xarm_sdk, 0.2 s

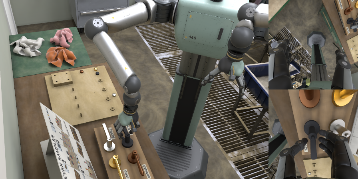R 494 -241 95, 4 -4 -100, 63 -78 6, 32, tips 0 -26 145, 23 24 147, 0 24 147, -23 24 147. L 394 117 428, 0 0 -100, 0 -100 0, 126, tips 0 76 145, 23 -74 147, 0 -74 147, -23 -74 147. Base. Camera 1307 -10 1160, -71 -18 -68, -31 95 6
right.set_servo_cartesian([493.6, -241.3, 94.7, 176.6, -0.2, 38.8])
right.set_gripper_position(215)
right.move_thumb(0.0, -25.7, 144.7)
right.move_index(23.0, 24.1, 146.6)
right.move_middle(0.0, 24.0, 146.9)
right.move_ring(-23.0, 24.2, 146.6)
left.set_servo_cartesian([394.4, 116.7, 427.7, -180.0, 0.1, 0.0])
left.set_gripper_position(850)
left.move_thumb(0.0, 75.7, 144.9)
left.move_index(23.0, -74.1, 146.5)
left.move_middle(0.0, -74.1, 146.5)
left.move_ring(-23.0, -74.1, 146.5)
base.move(0.0, 0.0, 0.0)

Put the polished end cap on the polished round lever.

right.set_servo_cartesian([493.9, -241.4, 105.3, 176.6, -0.2, 38.8])
right.move_thumb(0.0, -26.3, 144.6)
right.move_index(23.0, 23.8, 146.6)
right.move_middle(0.0, 24.1, 146.8)
right.move_ring(-23.0, 24.7, 146.4)
left.set_servo_cartesian([394.3, 116.5, 427.8, -180.0, 0.2, 0.0])
base.move(-0.1, 0.0, 0.0)
